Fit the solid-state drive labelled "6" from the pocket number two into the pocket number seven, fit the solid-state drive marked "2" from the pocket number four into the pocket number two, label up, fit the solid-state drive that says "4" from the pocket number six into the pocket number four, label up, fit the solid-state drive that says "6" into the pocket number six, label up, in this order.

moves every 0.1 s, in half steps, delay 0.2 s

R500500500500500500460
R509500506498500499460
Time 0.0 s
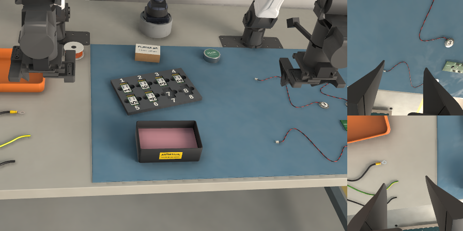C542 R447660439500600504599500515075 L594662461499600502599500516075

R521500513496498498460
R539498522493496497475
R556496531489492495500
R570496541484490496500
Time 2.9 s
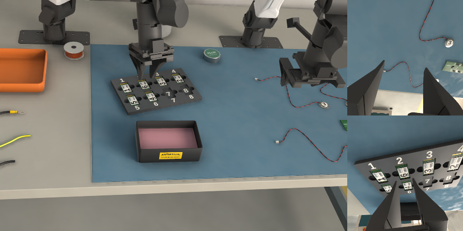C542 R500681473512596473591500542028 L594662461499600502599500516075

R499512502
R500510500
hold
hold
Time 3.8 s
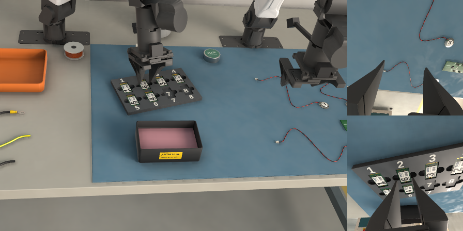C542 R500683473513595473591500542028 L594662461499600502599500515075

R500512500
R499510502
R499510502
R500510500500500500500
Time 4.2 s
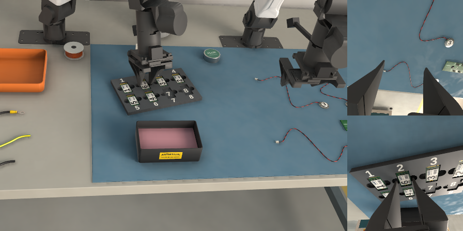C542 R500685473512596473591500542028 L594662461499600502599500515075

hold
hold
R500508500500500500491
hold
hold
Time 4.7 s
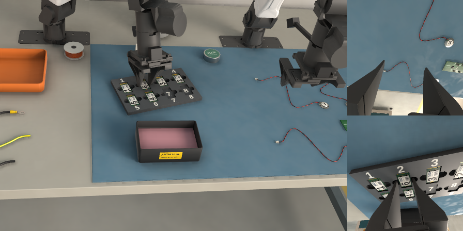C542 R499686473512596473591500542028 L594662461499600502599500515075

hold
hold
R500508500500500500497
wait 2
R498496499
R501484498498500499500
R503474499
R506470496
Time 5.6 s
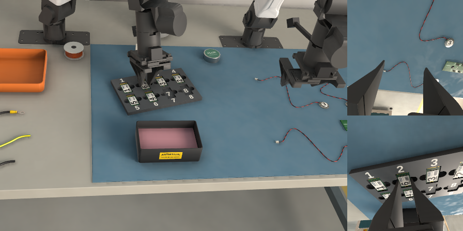C542 R499685473512596473591500542021 L594662461499600502599500515075

R519474490499500502500
R531480487501500509500
R549488481501500513500
R557494478500502515500
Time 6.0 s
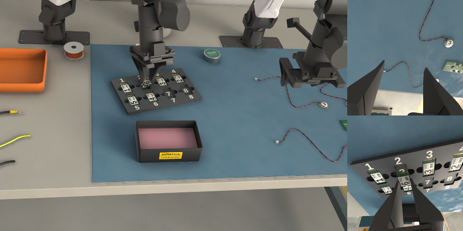C542 R502681472511596473591501542021 L594662461499600502599500515075

R551502480500502515500
R540506486501500513500
R525514493
R512518496
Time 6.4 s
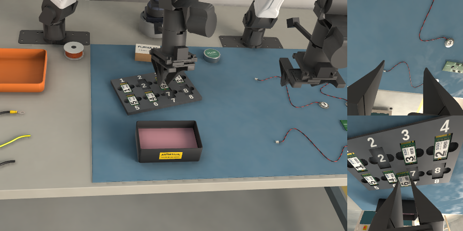C542 R512680468502596473590510542021 L594662461499600502599500516075

R504516500
R507512499
R504510500
R503510499
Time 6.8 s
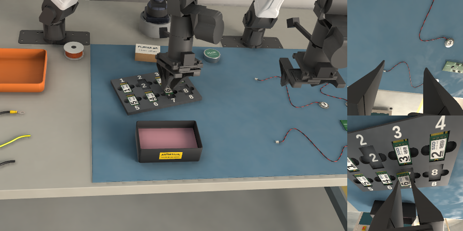C542 R514682467501596473590511542021 L594662461499600502599500515075

hold
hold
hold
R506510502
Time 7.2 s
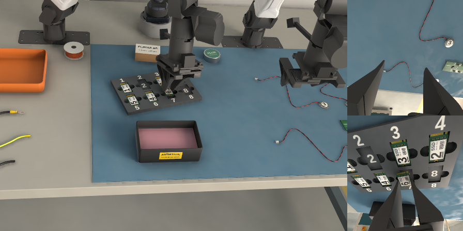C542 R515683467500596474590511542021 L594662461499600502599500515075

R507514505503500499500
R505514504
R506512502
R506508496
R509504495498502499500
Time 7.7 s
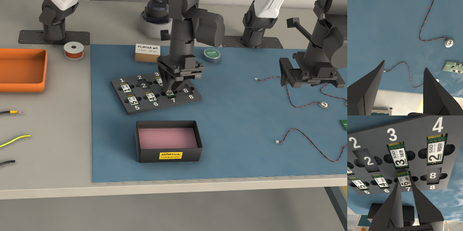C542 R515684468501597475590510542021 L594662461499600502599500515075

hold
R508504497500500500500
R509504495
R508502490500500496500
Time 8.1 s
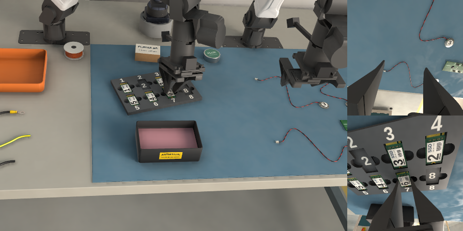C542 R516684467501597474590510542021 L594662461499600502599500515075

R509502495497500490500
R507502499498500484500
R504504500497500480500
R504504500497500480500
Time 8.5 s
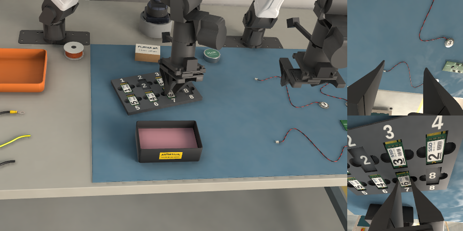C542 R516685467502597474590510542021 L594662461499600502599500516075

hold
hold
hold
R503500499502498496507
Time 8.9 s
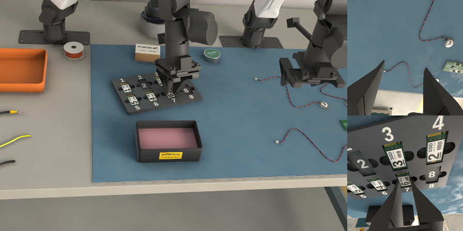C542 R516685467512596473591501542021 L594662461499600502599500516075

hold
hold
R504500502499500497500
hold
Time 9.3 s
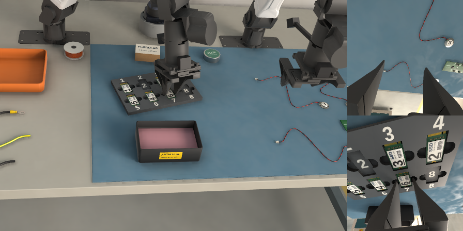C542 R516685467512596474591500542028 L594662461499600502599500515075

hold
R501484498
R504468502
R510462519498500499500
R516466535
R521478554498500499500
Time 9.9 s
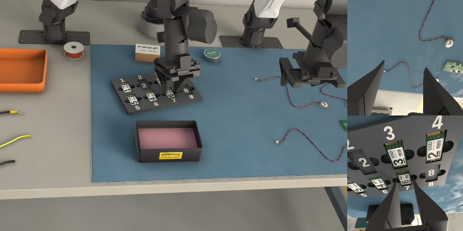C542 R516683467512596473591500542028 L594662461499600502599500515075

R521488565499500502500
R518498561
R515508549500502504500
R508512529499502502500
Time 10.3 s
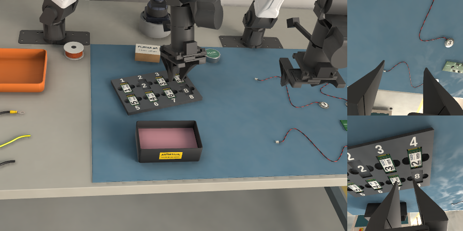C542 R520680477512596473591501542028 L594662461499600502599500516075

R504514510
R501514503
R499514502
R498512499
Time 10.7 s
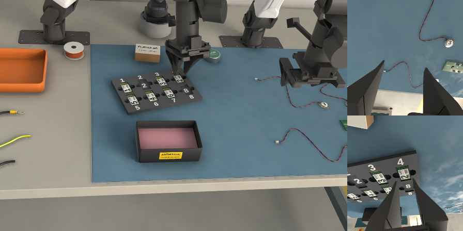C542 R522681483511596473591502542028 L594662461499600502599500515075

R498510499
hold
R498508499
hold
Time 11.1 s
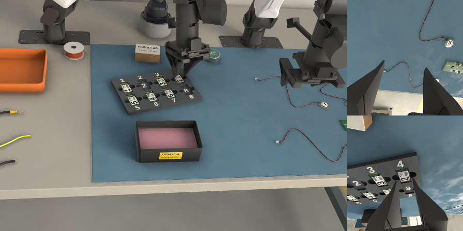C542 R522682483511596473591502542028 L594662461499600502599500515075

hold
R498510499500500500500
R499514497
R500516500502498501500
R502512501
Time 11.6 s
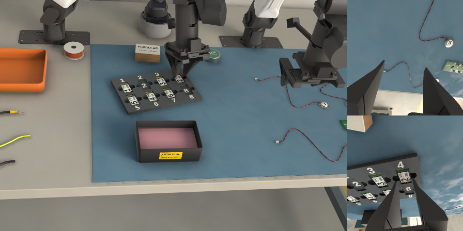C542 R522683483511596473591501542028 L594662461499600502599500515075

R500512500
R498512499500500500500
R498512499
R498512499
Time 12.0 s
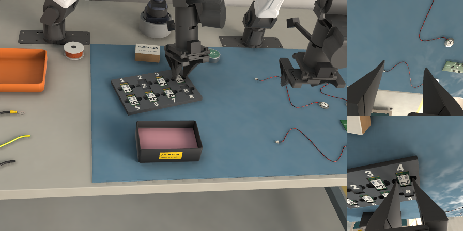C542 R522685483511596473590501543028 L594662461499600502599500515075

hold
hold
R498510499500500500491
R498510499
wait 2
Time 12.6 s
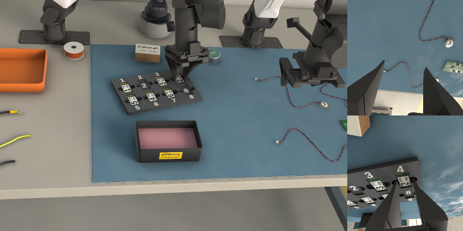C542 R522685483512595473590501543024 L594662461499600502599500515075

R500512500502500501500
R498510499502500501497
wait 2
R500496500500500500500
R503482499
R502474496501500498500
R501472498
R490474498500500500500
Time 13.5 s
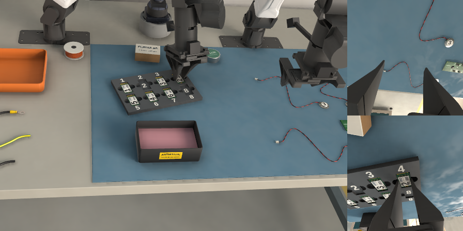C542 R522684483511596473590501543021 L594662461499600502599500515075

R476476495501500503500
R461480489500500504500
R451484482500500506500
R436492476501500509500
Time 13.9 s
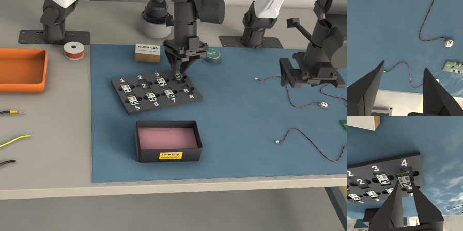C542 R520681483510596474590502543021 L594662461499600502599500515075

R431498472501500509500
R430500476501500509500
R435500480499498508500
R448500483500498506500
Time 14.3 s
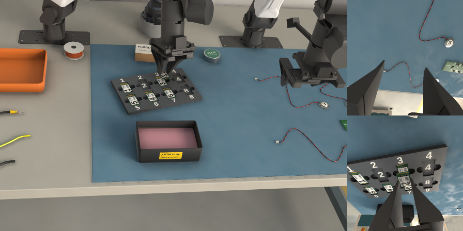C542 R509679478506596474590506542021 L594662461499600502599500515075

R464504488
R481512492499500502500
R494516500499500502500
R503514499
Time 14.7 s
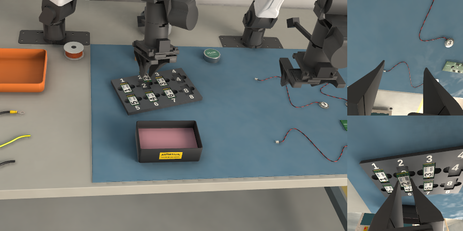C542 R499680474502597474590510543021 L594662461499600502599500515075

R504512495
R502512496
R501510498501502503500
hold
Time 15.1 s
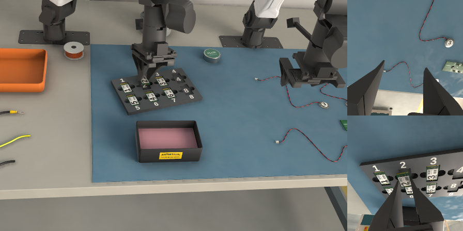C542 R499682474502596474590510543021 L594662461499600502599500516075

hold
hold
R500504494
R501508492
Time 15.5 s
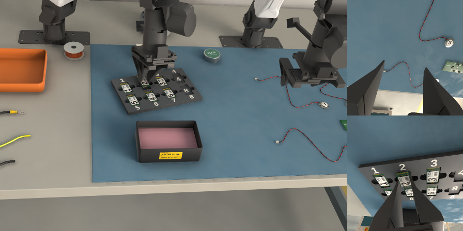C542 R499683474500597474590511543021 L594662461499600502599500516075

R503508493498500499500
R502508494
R505506498
R507502499498500499500
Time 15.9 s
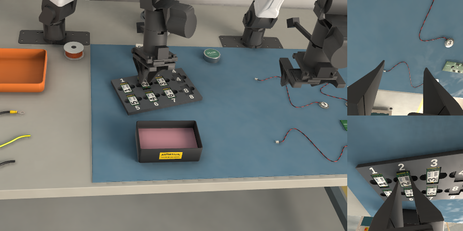C542 R499684473501596474590511542021 L594662461499600502599500515075

R506500496
R506502496500500500500
R509502495501500498500
R511500494500500496500
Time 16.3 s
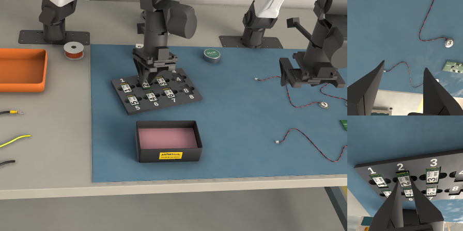C542 R500684473501596474590510542021 L594662461499600502599500516075

R509500495500500489500
R508500497498498484500
R505500498497498480500
R504500500497500480500
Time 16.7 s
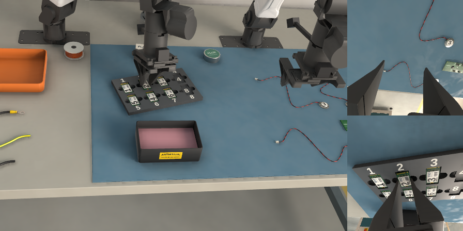C542 R500685473504597475590508542021 L594662461499600502599500516075

hold
hold
R503498497
hold
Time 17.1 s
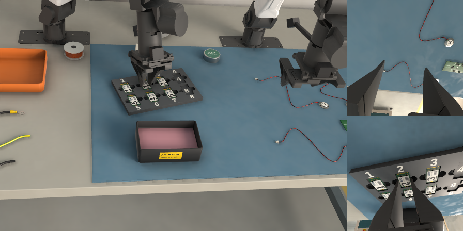C542 R500685473512596474591500542021 L594662461499600502599500515075

R503498499499498497507
hold
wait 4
R504482500500500496500
R505468498
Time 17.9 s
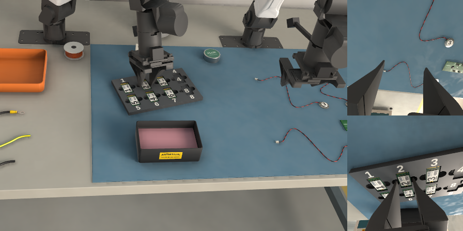C542 R500685473512596474590500543028 L594662461499600502599500515075

R507466488500500500500
R511474474
R518484460
R521492453
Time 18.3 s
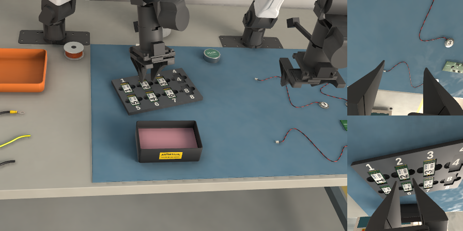C542 R501681472513596474590500543028 L594662461499600502599500515075

R520502456
R514506465
R508512481
R503516493
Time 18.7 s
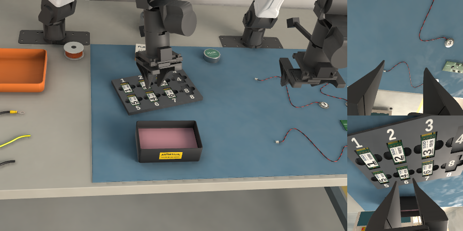C542 R505679463513595473591499542028 L594662461499600502599500516075

R501516498
R501514498
R500512500
R497512501
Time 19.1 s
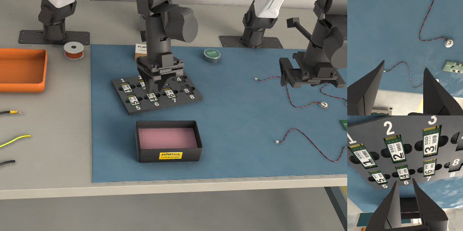C542 R506681461513595473591500542028 L594662461499600502599500515075

hold
hold
hold
R500510500
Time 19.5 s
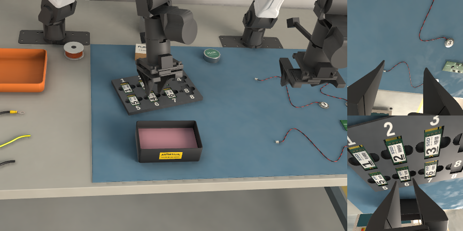C542 R506682461513595473591500542028 L594662461499600502599500515075

R500514500502500501500
R499516502
R498516504
R497516501502500501500
R500514500
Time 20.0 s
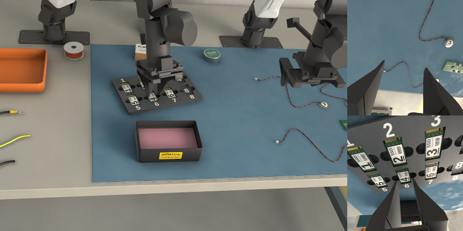C542 R506684462513596473591500542028 L594662461499600502599500515075

R502512501
R500510500
hold
hold
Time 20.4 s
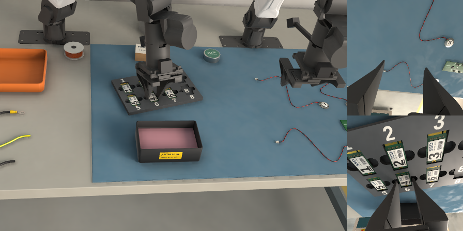C542 R506686462512596474591500542028 L594662461499600502599500515075

R499508502502500501491
hold
R498510499
hold
hold
R499508502500500500497
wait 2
R500494500
R503480499500500500500
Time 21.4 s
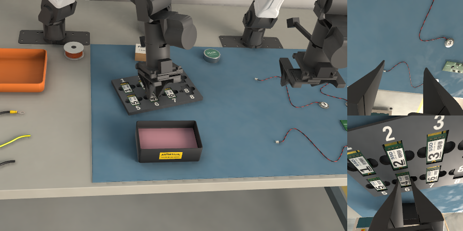C542 R506685462513596473591500542021 L594662461499600502599500516075

R503472497499500497500
R503470497499500497500
R509470510498500499500
R516470519497502503500
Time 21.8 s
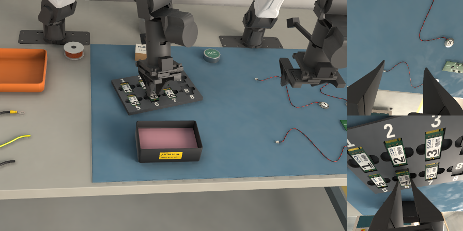C542 R506683462512596474591500542021 L594662461499600502599500516075

R526482536500500506500
R535492547501500509500
R538500554500500511500
R538502561499502513500
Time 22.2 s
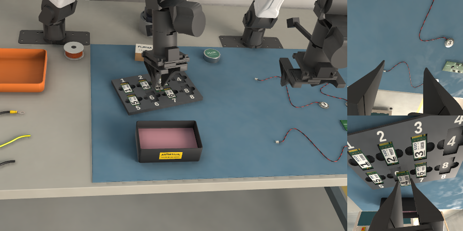C542 R509679467510596473590502543021 L594662461499600502599500515075

R534502559502502512500
R534502555500500511500
R530502542501500509500
R524506531500500506500
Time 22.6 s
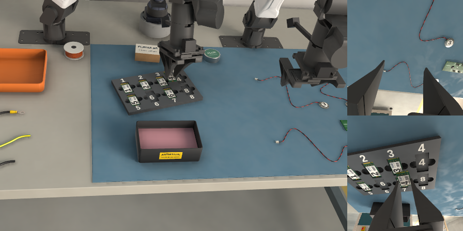C542 R517679478503596473590509542021 L594662461499600502599500516075

R516514519
R506518507
R504516502
R504514502
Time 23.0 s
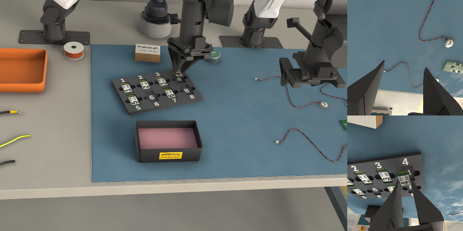C542 R521680483500596473590512542021 L594662461499600502599500516075

R501512498
R501512498
hold
hold
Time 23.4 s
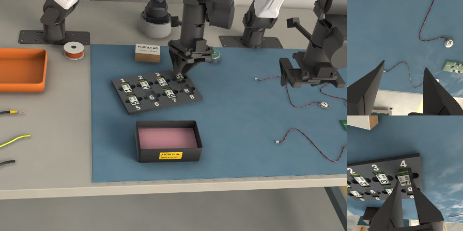C542 R521682483500596473590512542021 L594662461499600502599500515075

hold
R498508499
R499512497502500501500
R500514500
R503512499
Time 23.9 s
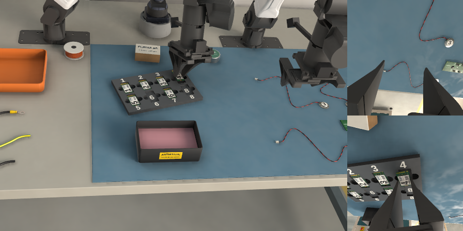C542 R521682483500596473590512542021 L594662461499600502599500516075

R505508498
R508504497500500500500
R509502495
R507500494
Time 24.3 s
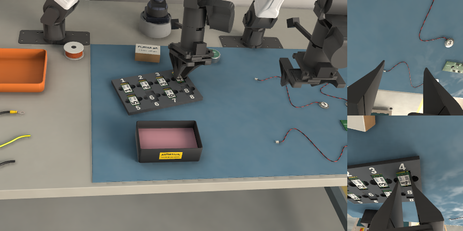C542 R522684483500597474590512543021 L594662461499600502599500515075

R507502492
R510502496500498496500
R508502497499498491500
R504502500498500484500
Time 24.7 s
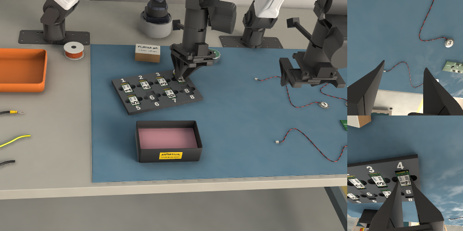C542 R523684482500597474590511542021 L594662461499600502599500516075

R503502499497500480500
R502502501499500482500
R502502501498500488500
hold
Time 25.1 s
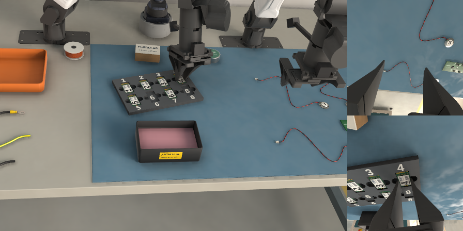C542 R523685482509596473590503543021 L594662461499600502599500516075

R501500498
hold
R502498501501500498507
hold
hold
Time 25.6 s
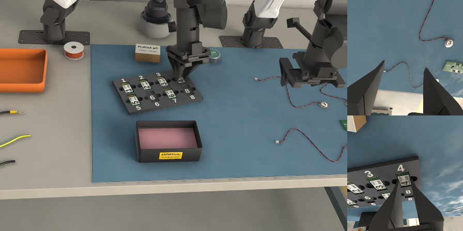C542 R523685482511595472590501543021 L594662461499600502599500515075

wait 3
R503482499
R502468496
R497464481
R490466466
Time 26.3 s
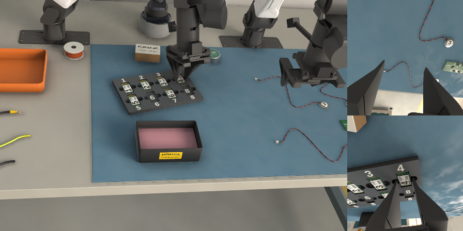C542 R523684482511596473590501543028 L594662461499600502599500516075

R483478446
R479488435
R479496440502500496500
R485502451
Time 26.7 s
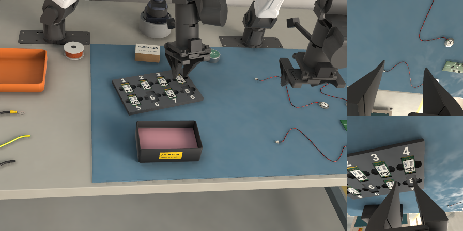C542 R521680476511596473591501542028 L594662461499600502599500516075

R490508472
R493516491500500500500
R494520498501500503500
R500516500
